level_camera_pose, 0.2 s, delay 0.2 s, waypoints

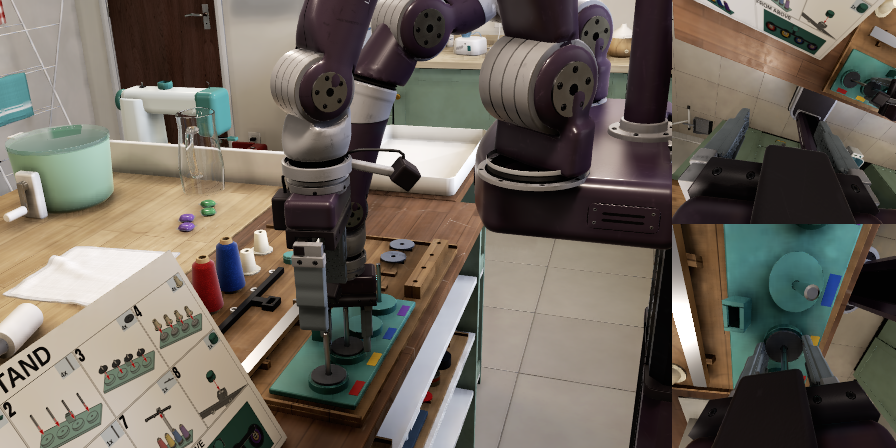R -10 603 997, 1 100 0, 100 -1 -2, 50. L -29 367 706, 0 100 1, 19 -1 98, 94. Base. Camera 650, -2 38 93, 100 4 0
R498651499501600500600499498050 L493592426500600501519499598094 B500500500

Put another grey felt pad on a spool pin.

R498651499501600500600499498040 L493592427 B500499499
